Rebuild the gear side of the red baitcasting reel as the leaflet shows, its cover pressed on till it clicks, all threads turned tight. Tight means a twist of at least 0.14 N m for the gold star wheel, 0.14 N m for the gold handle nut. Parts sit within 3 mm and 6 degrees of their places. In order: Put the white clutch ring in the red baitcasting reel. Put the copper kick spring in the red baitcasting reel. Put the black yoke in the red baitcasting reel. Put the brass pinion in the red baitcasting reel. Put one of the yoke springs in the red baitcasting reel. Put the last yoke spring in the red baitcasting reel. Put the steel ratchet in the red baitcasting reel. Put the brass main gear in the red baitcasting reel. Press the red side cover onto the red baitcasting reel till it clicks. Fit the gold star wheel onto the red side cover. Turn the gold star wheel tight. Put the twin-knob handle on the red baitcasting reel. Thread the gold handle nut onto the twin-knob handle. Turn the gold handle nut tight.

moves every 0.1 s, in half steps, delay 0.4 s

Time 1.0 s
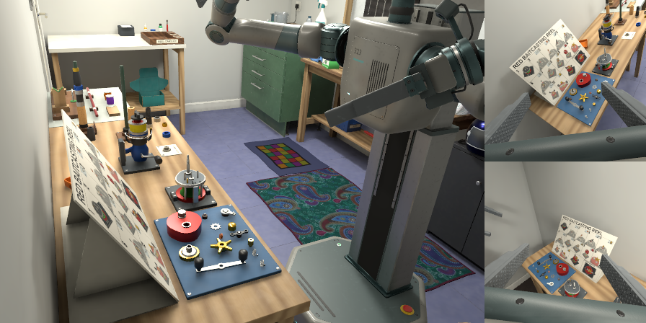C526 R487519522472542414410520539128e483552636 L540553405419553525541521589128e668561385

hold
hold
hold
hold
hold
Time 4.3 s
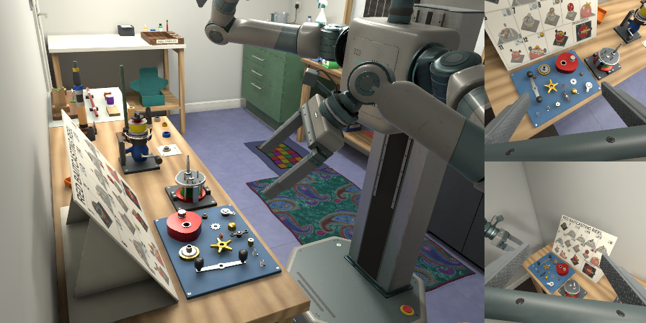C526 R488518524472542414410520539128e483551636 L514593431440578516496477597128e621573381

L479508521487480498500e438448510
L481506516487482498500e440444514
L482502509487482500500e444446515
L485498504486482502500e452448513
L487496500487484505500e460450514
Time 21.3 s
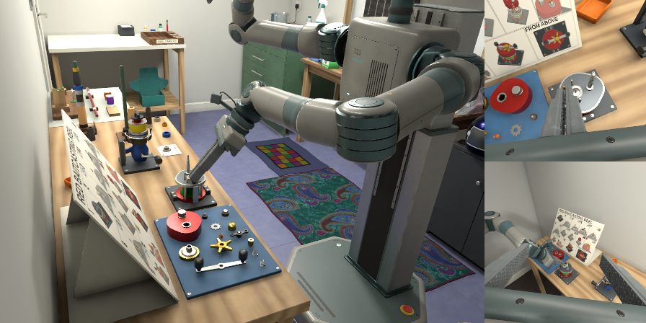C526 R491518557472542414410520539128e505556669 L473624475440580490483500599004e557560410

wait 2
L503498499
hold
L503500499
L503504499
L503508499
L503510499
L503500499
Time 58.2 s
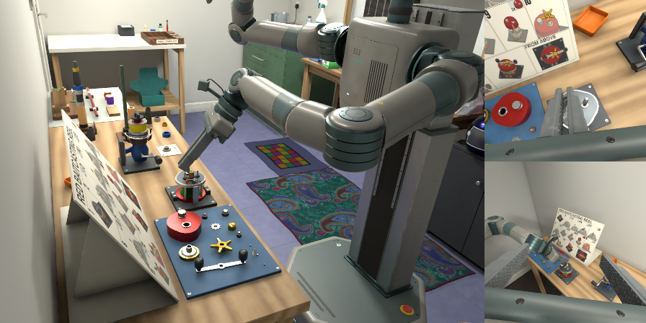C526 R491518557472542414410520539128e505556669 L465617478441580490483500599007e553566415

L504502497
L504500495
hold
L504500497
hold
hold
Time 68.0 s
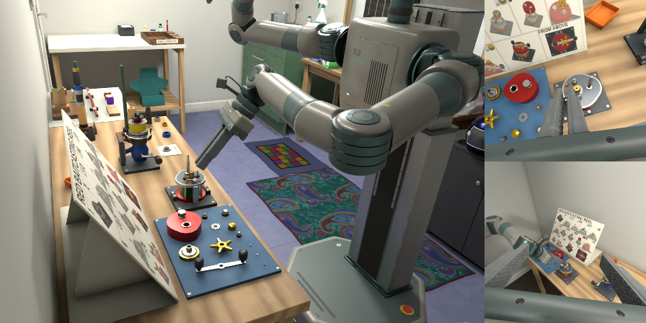C526 R491518557471542414410520539128e505556668 L475615478442580484473500596007e554567414

hold
hold
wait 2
L504500497
hold
hold
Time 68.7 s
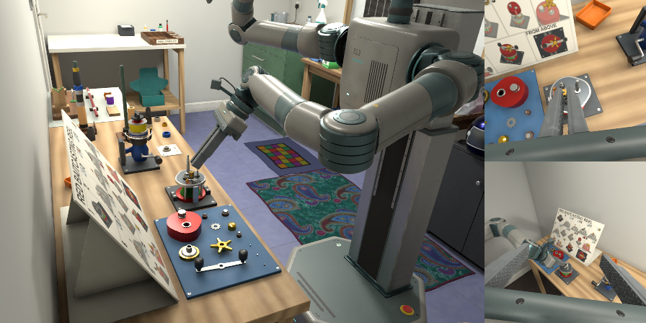C526 R491518557472542414410520539128e505556668 L473617481442580485474500597007e552568417

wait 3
L502502501
L502506501
L502510501
L503512499
L503514499
L503514499
L503514499
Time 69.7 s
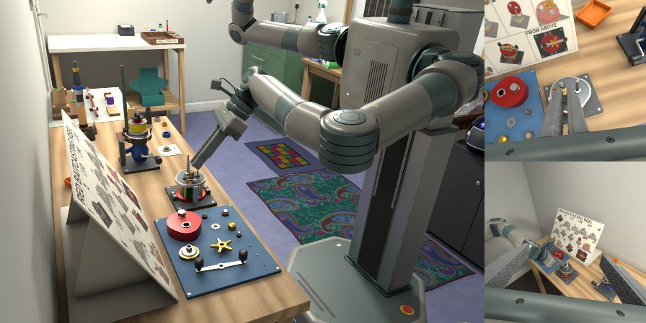C526 R491518557472542414410520539128e505556668 L473618481442580485474500597007e552569417

L503512499e500500500
L503512499
L503508499
hold
hold
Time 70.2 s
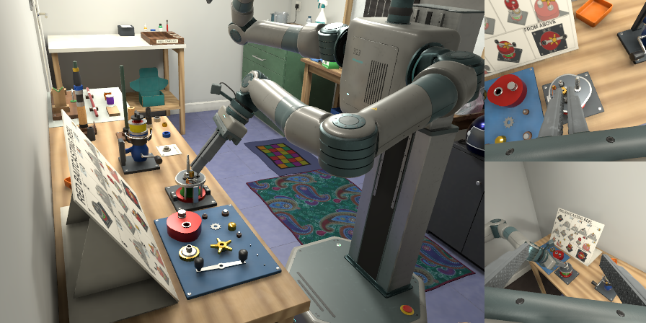C526 R491518557472542414410520539128e505556668 L473621481442580484474500597007e552570417

hold
hold
L503502499500500500510
L503502499500500500505
hold
hold
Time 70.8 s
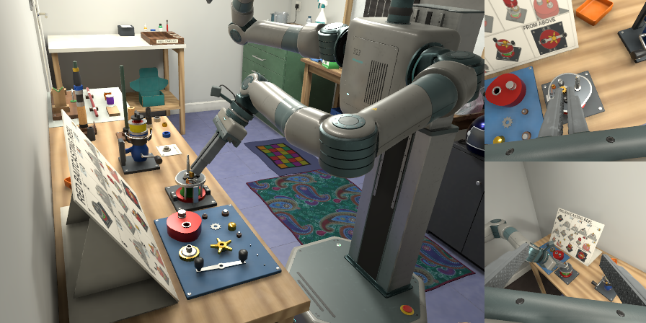C526 R491518557472542414410520539128e505556668 L473622481442580485474500597007e552570417

hold
hold
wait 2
L504490497
L504474495
L511466477499508502500
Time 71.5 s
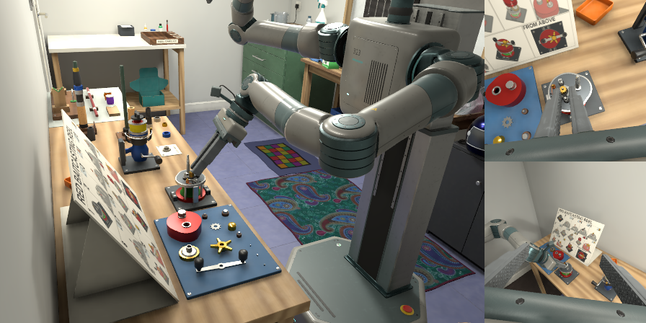C526 R491518557472542414410520539128e505556668 L473622481442580484474500597012e552571417

L524472445501522503500
L537490413501534503532
L545508395501540503500e629488387
L548526394501542503500
L545540397501542503500
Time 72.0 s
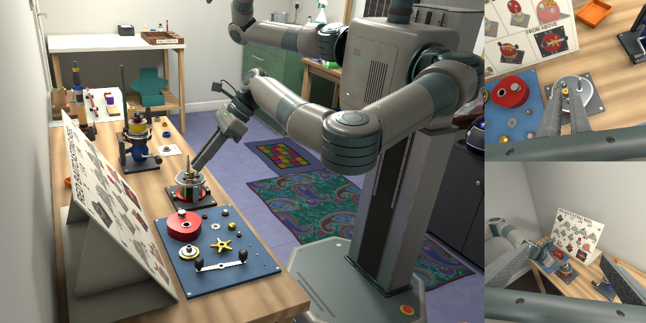C526 R491518557472542414410520539128e505556668 L475617478441580487479500598012e556568412

L541558409501538503500
L535572422501532503500
L528576442499524502500
L516566466500514500500e539520488
L509546486e512510497
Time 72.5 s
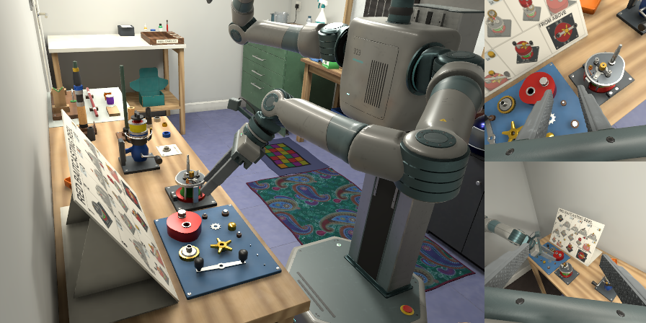C526 R491518557472542414410520539128e505556669 L484623455438579507510500599044e586568390

L504524497e503504499
L502510501
hold
hold
hold
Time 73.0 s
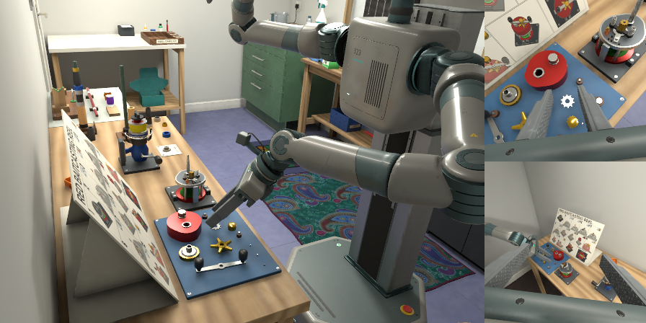C526 R491518557472542414410520539128e505556669 L488635447439578514522500598044e596572387

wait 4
L502502501500500500491
L499506502
L499512502
L501514503
L502514501
L502512501
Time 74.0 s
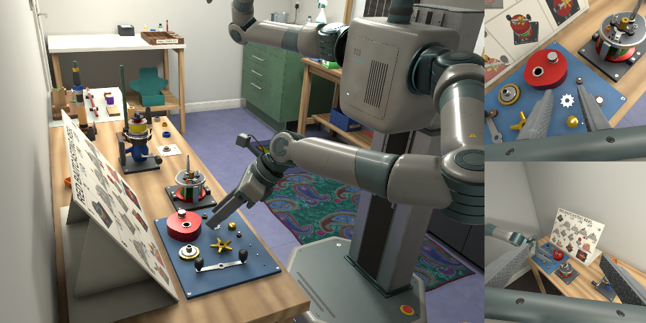C526 R491518557472542414410520539128e505556669 L488636447439578513521500598035e596573387

L500514500
L502514501
L502512501
hold
hold
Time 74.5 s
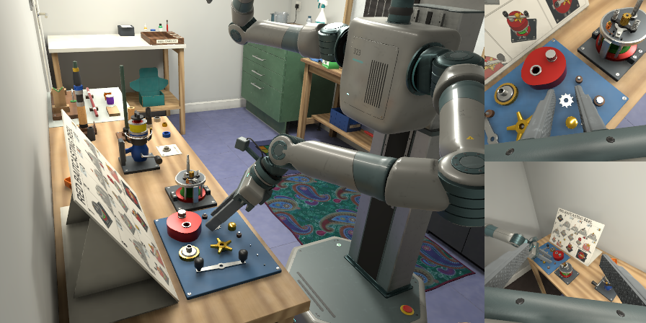C526 R491518557472542414410520539128e505556669 L487638448439578513521500598035e595575387

hold
L502502501
L502500501
L502498501
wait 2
L503500499
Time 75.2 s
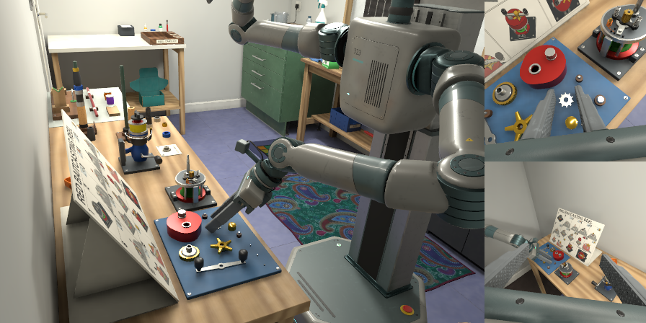C526 R491518557472542414410520539128e505556669 L487639448439578513521500598035e595575388

L503500499500500500484
hold
hold
hold
hold
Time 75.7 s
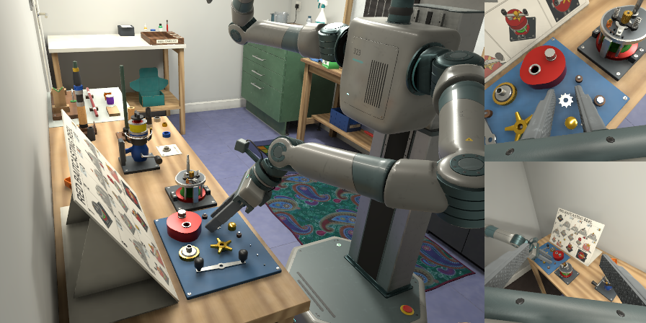C526 R491518557472542414410520539128e505556669 L487639448439578513521500598035e595575387

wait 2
L502504501499500502516
hold
L502504501
hold
L501496498
L503484499
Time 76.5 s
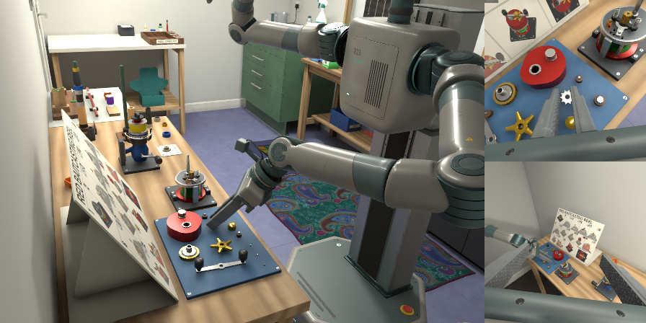C526 R491518557472542414410520539128e505556669 L487639448439578513521500598035e595575387

L503474499500500500508
L503478499
L503490499
hold
hold
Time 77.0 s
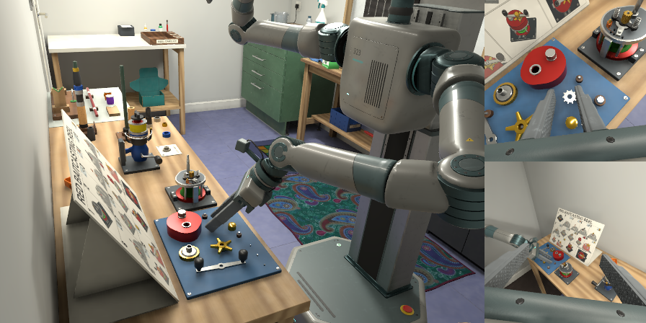C526 R491518557472542414410520539128e505556669 L487638448439578513521500598035e596574387

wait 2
L499504506500498500492
L497506512
L496512513500498500500
L497514510500498500500
L499518506
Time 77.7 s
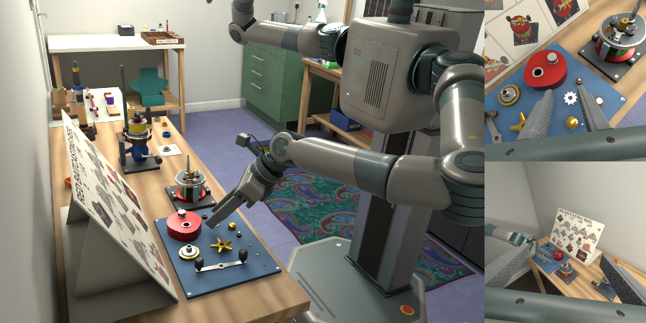C526 R491518557472542414410520539128e505556669 L487636447439578513521500598043e595573387

L501518503
L502514501
hold
hold
hold
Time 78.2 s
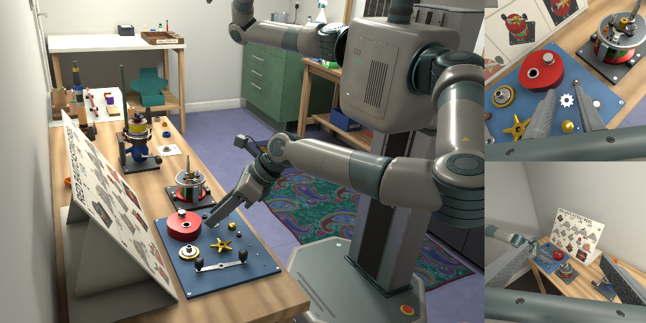C526 R491518557472542414410520539128e505556669 L486638450439578512520500598035e593576388

L501502498500500500484
hold
hold
hold
hold
L502502501500500500497
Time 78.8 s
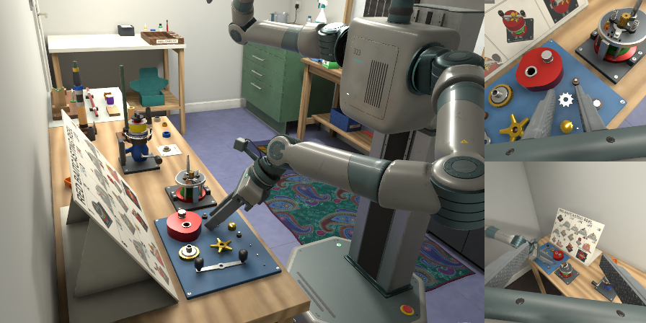C526 R491518557472542414410520539128e505556669 L486639450439578512520500598022e593576389

Le496492500
hold
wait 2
L502484501
L501462503
L497430507499502502500
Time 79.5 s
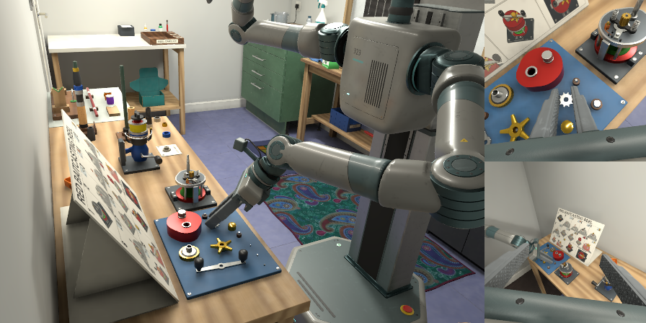C526 R491518557472542414410520539128e505556669 L486639450439578512520500598022e593576388

L493410519500506500500e481446498
L483396536500512500500e467438504
L474398554500516500500e451440514
L465410574500522500500e438444524
L459424587500528500500
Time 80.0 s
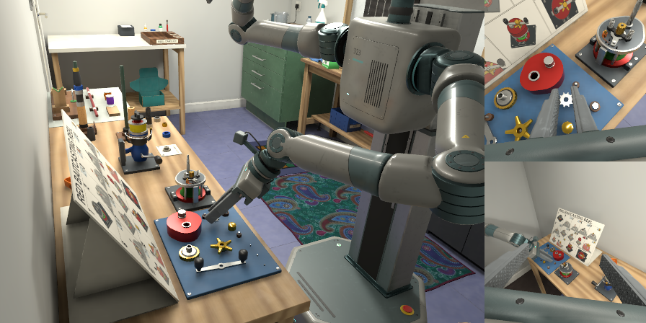C526 R491518557472542414410520539128e505556669 L486632450439578513520500598022e592570388

L453442599500532500500
L448456604500532500500
L449476606502532501500
L453492599502532501500
L464510576502524501500e443506546
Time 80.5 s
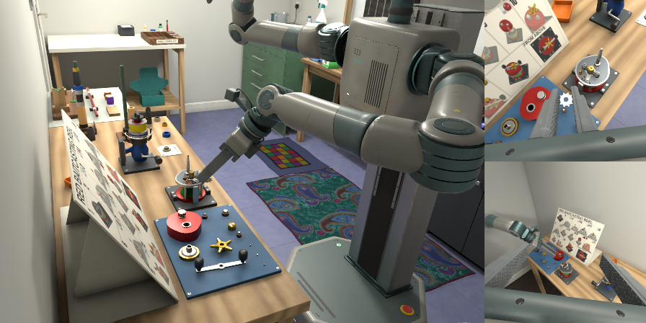C526 R491518557472542414410520539128e505556668 L479611465442578522536500593022e578559393

L477520549501516503500e463506531
L491518523e481506517
hold
hold
L503500499500500500500
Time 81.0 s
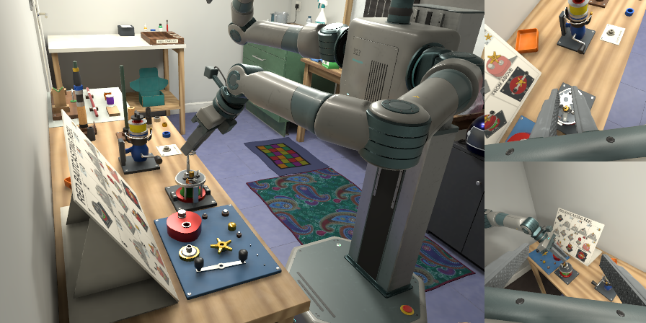C526 R491518557472542414410520539128e505556669 L467608487449578535557500582022e563558404

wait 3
L503502499500498500500
L502504501500496500500
L502506501
L503510499
L501512498
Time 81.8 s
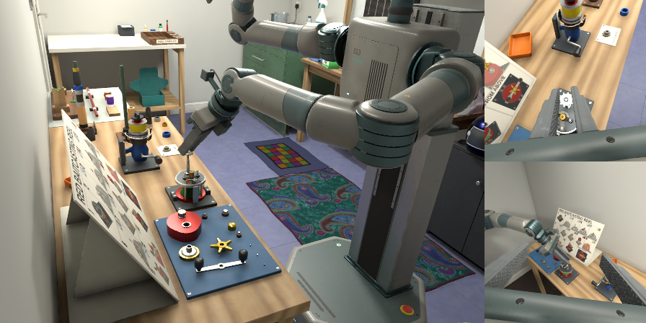C526 R491518557472542414410520539128e505556669 L467609488449578536557500582022e563559405

L501514498
L503514499
L503514499
L503514499
L503514499
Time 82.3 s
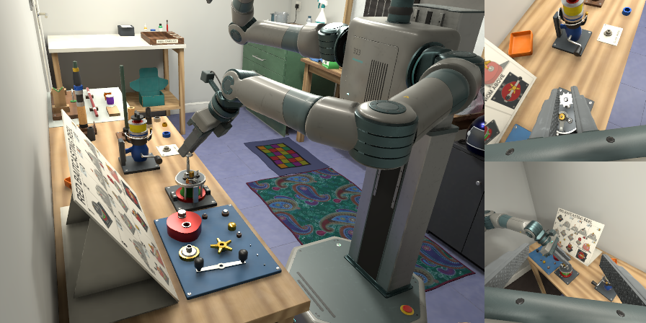C526 R491518557472542414410520539128e505556669 L467611488449578535556500583022e562560405

L503514499
L503514499
L503514499
L503512499
L503512499
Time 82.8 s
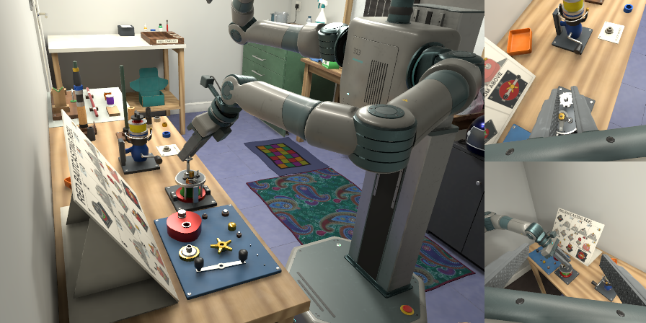C526 R491518557472542414410520539128e505556669 L467614488449578535556500583022e563562405

L503512499
L503514499
L503514499
L503514499
L502514501
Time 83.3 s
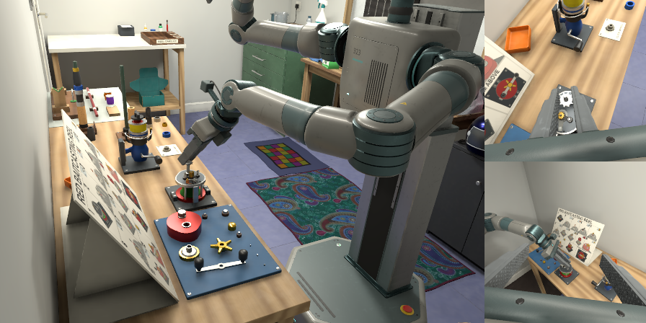C526 R491518557472542414410520539128e505556669 L467617488449578535556500583022e563564405

L502514501
L503514499
L503512499
L503512499
L503512499
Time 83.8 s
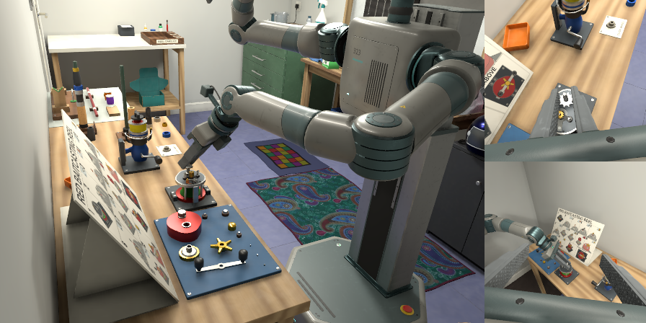C526 R491518557472542414410520539128e505556669 L467620488449578535556500583022e563566405

L503514499
hold
hold
hold
L503500499500500500504
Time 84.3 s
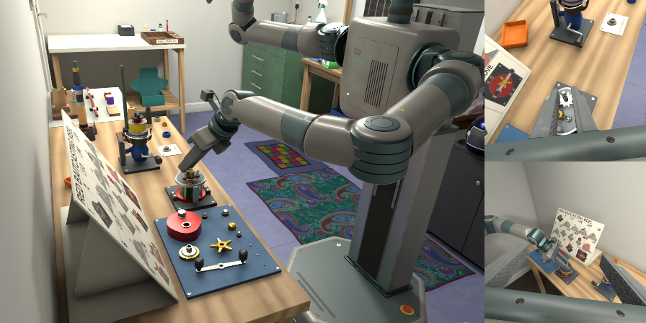C526 R491518557472542414410520539128e505556669 L467623488449578535556500583022e563567405

hold
L503498499
L503482499
L504462497
L503434488500496500500e502454492
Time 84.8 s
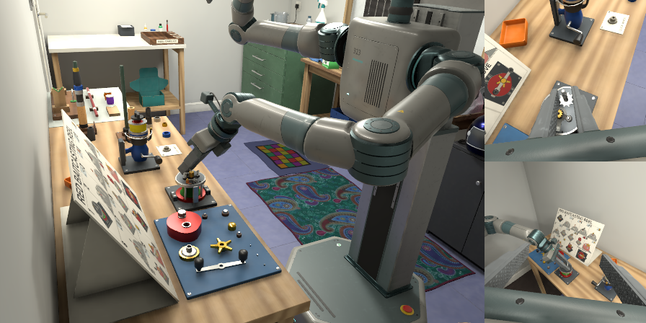C526 R491518557472542414410520539128e505556669 L467623488449578535556500583026e563568405

L507418472500490500532
L510426438501480503500
L513452402501468503500
L516484379501462503500
L516504370501458503500e564498455
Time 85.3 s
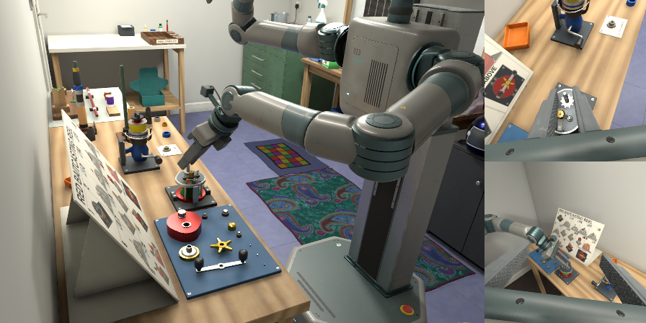C526 R491518557472542414410520539128e505556669 L467616486448578534555500584027e564561404

L517522371501458503500
L517530371501458503500
L517538375501460503500
L517542377501460503500
L517550380499460502500e548524479
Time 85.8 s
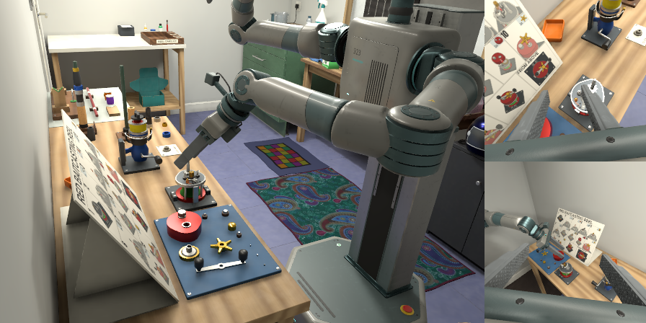C526 R491518557472542414410520539128e505556668 L469608464440577520532500595058e577559394

L516558383499462502500e544528483
L515568394498466504500e536532489
L513572409498470504500
L510564436499478502500
L506552463
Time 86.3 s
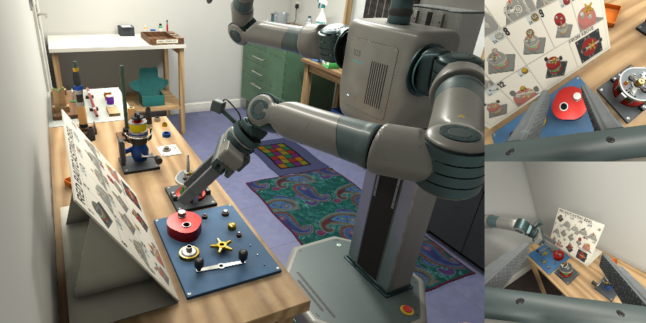C526 R491518557472542414410520539128e505556669 L473617436435576501501499600058e589565388

L504532487
hold
hold
hold
L501508503500498500468
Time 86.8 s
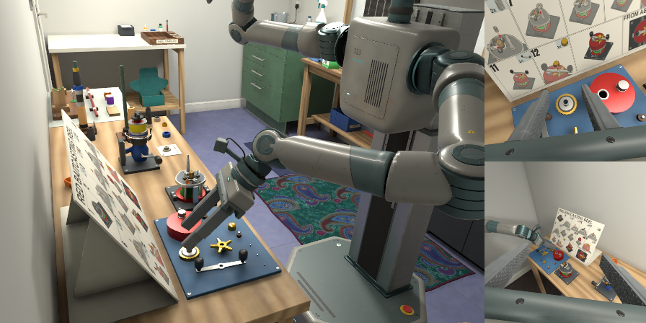C526 R491518557472542414410520539128e505556669 L475631420435575489483500599058e594572387

L500516504
L500520504
L499520502
hold
L503508499
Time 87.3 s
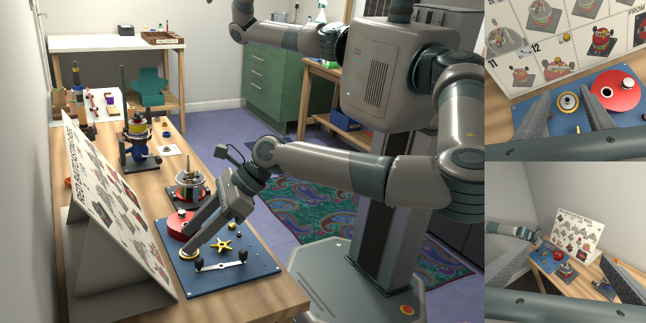C526 R491518557472542414410520539128e505556669 L475633420435575489483500598026e593573388

hold
L503502499500500500483
L502500501
hold
hold
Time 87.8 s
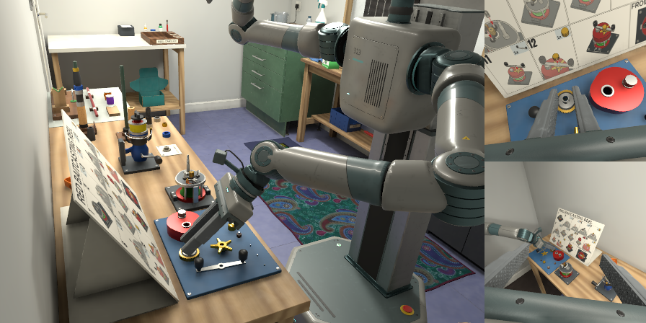C526 R491518557472542414410520539128e505556669 L475636420435575489482500598026e593575388

hold
L502500501499500502496
hold
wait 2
L503482499
L501462503
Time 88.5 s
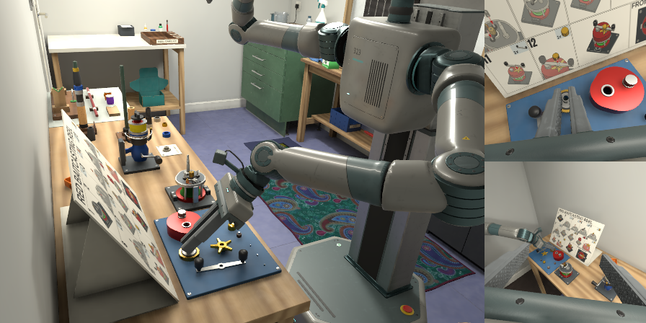C526 R491518557472542414410520539128e505556669 L475636420435575488483500598013e593575388

L500432513e488458497
L500412529
L496402551
L493406570
L491422589
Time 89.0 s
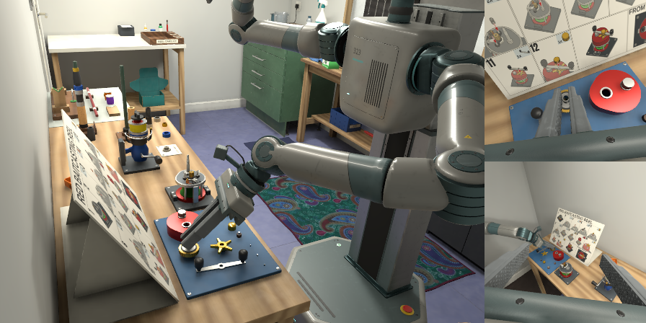C526 R491518557472542414410520539128e505556669 L475630421435575488483500598013e593572388

L490434599e432466532
L489448610e424468539
L488456614
L488468618
L488474618
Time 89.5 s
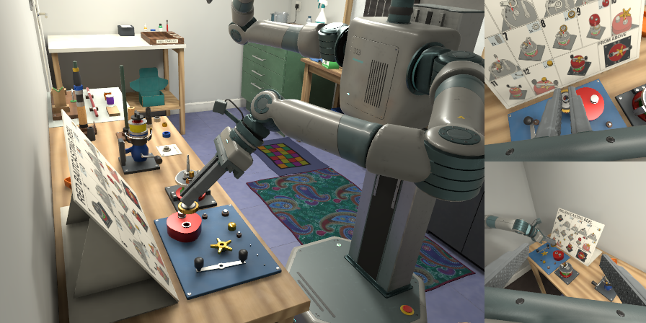C526 R491518557472542414410520539128e505556669 L472609439435575488482500598013e583563391

L488482618
L489488621e417490571
L489498617e423494572
Re497498496 L490506608e431498571
L493516583
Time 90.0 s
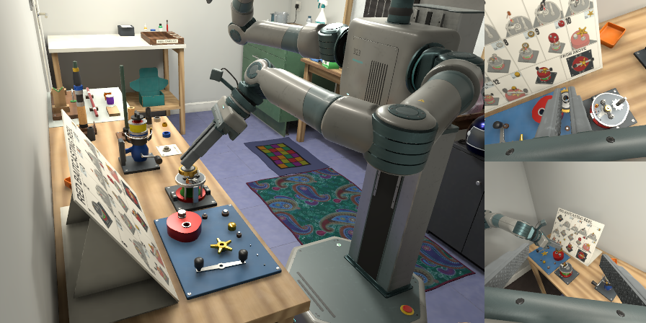C526 R491518557472542414410520539128e505556668 L469603465435575488482500598013e564559403

L497520554
L500514524
L503508508502502501500
hold
hold
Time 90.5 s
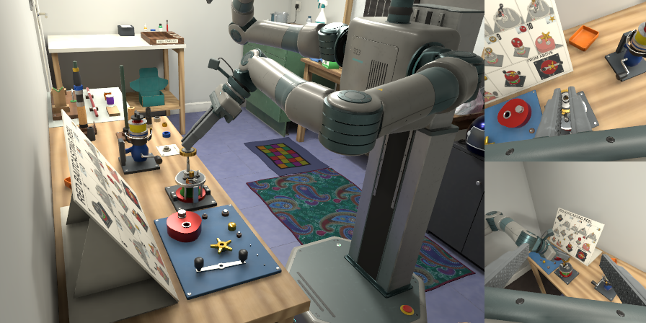C526 R491518557472542414410520539128e505556669 L467605485435575488482500598013e550560417

L502500501500500500500
hold
hold
hold
L502504501
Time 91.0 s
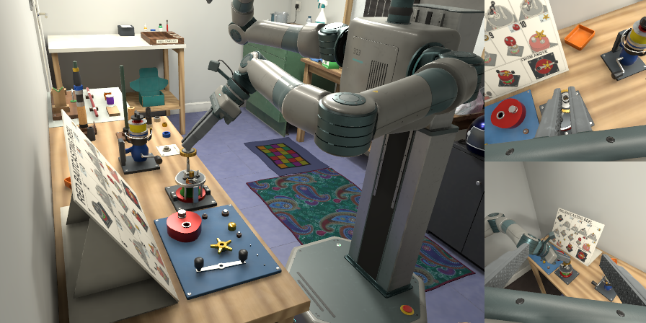C526 R491518557472542414410520539128e505556669 L467606486435575489483500599013e550561418

L502508501
L502514501
L503514499
L503514499
L503514499
L503514499
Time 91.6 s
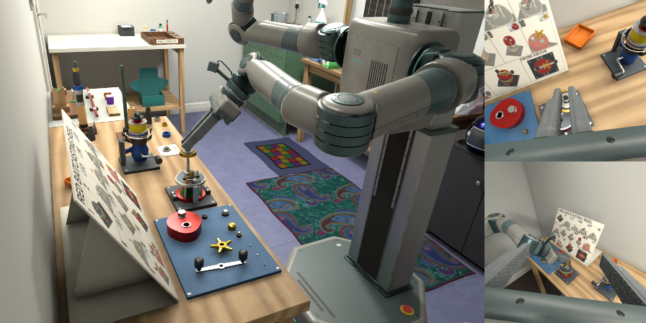C526 R491518557472542414410520539128e505556669 L466607486435575489483500599013e550561418

L503514499
L503512499
L503514499
L503514499
L503514499
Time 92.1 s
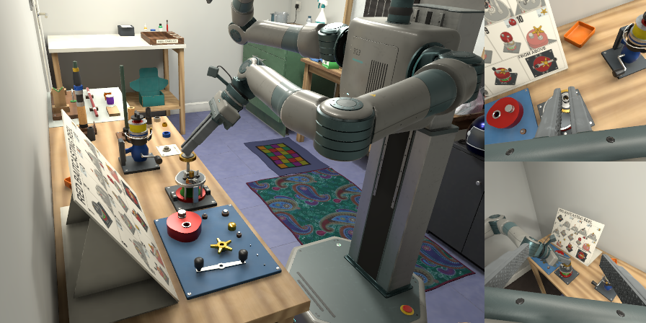C526 R491518557472542414410520539128e505556669 L466610486435575489483500599013e550563418

L503512499
L503514499
L503514499
L503514499
L503514499
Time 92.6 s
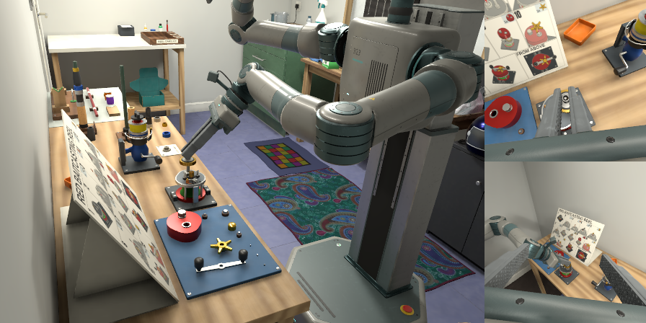C526 R491518557472542414410520539128e505556669 L466613486435575489483500599013e550565418

L503514499
L503514499
L503514499
L503514499
L503512499
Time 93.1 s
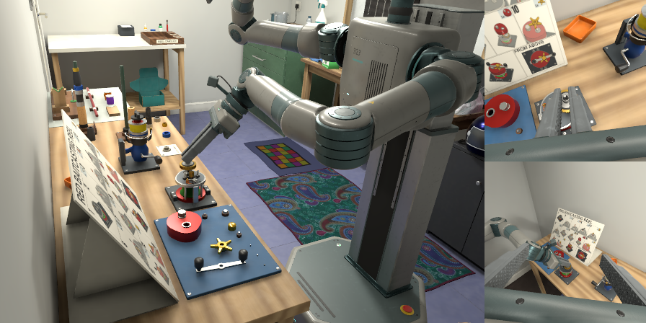C526 R491518557472542414410520539128e505556669 L466616486435575489483500599013e550568418

L503508499e499498502
Le497490501
hold
hold
hold
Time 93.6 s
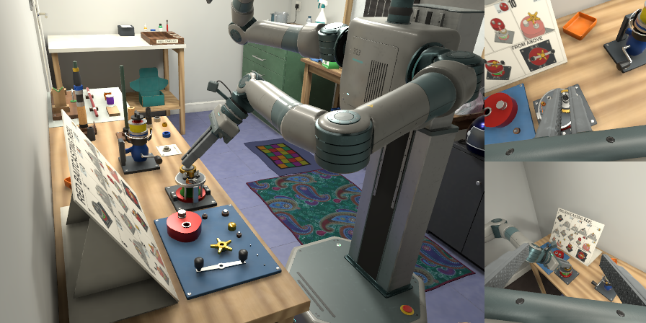C526 R491518557472542414410520539128e505556669 L466619486435575489483500599013e551569419

L503500499500500500510
L503500499500500500505
hold
hold
L503498499
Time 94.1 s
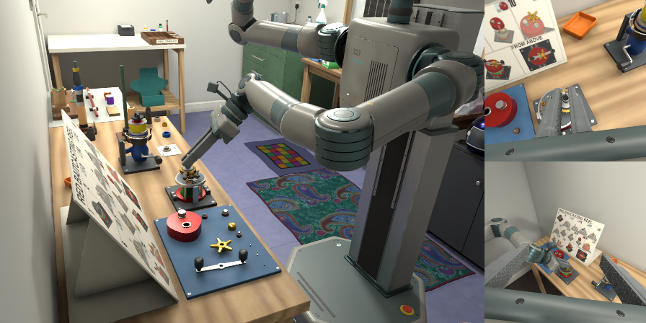C526 R491518557472542414410520539128e505556668 L466619486435575489483500599018e550568419

L503482499
L504464497500496500500
L505454480500478500500
L505458462500458500540
L506474445500440500540
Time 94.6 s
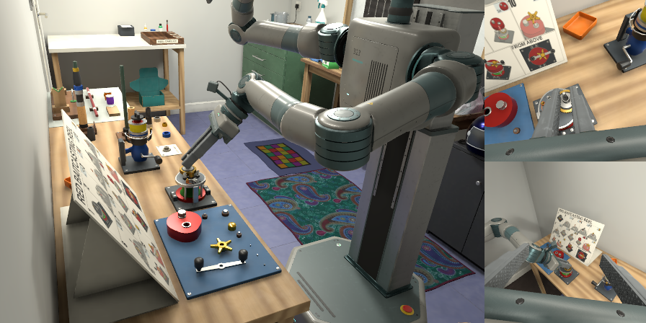C526 R491518557472542414410520539128e505556669 L466617486435575489483500599018e550568419

L507486435500432500540e469486541
L511500434500428500540e470470539
Re497500496 L510506432498426499536e466440544
L512508433498426499500e468424544
Re493506492 L512510433498428499500e470420550
